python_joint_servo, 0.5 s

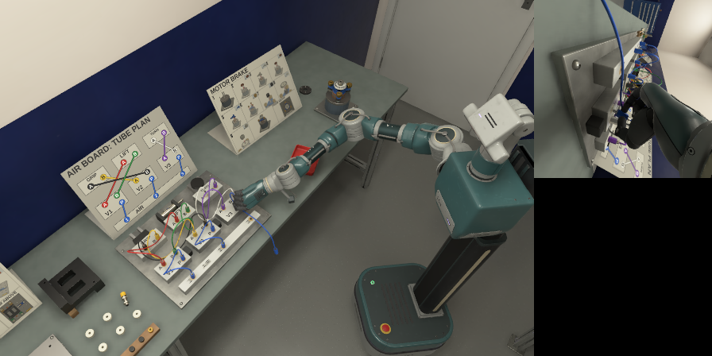R joints 64 45 -78 82 13 -30 -3, 751 -223 882, 74 -46 -50, 54 84 2, 2, tips 18 34 107, 18 56 108, 6 45 62, -10 43 56, -22 42 51. Torso joints 658. Base. Camera 725 639 2100, -7 -61 -79, -99 10 0
arm.servo_j([1.111, 0.789, -1.355, 1.428, 0.231, -0.516, -0.057])
arm.gripper.move(0.002)
arm.move_thumb(0.018, 0.034, 0.107)
arm.move_index(0.018, 0.056, 0.108)
arm.move_middle(0.006, 0.045, 0.062)
arm.move_ring(-0.010, 0.043, 0.056)
arm.move_little(-0.022, 0.042, 0.051)
torso.move(0.658)
base.move(0.000, 0.000, 0.000)

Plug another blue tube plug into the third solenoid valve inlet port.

arm.servo_j([1.089, 0.793, -1.342, 1.455, 0.205, -0.533, -0.042])
arm.gripper.move(0.000)
arm.move_thumb(0.018, 0.044, 0.102)
arm.move_index(0.020, 0.045, 0.103)
arm.move_middle(0.006, 0.045, 0.063)
arm.move_little(-0.021, 0.041, 0.051)
base.move(0.000, 0.000, -0.001)
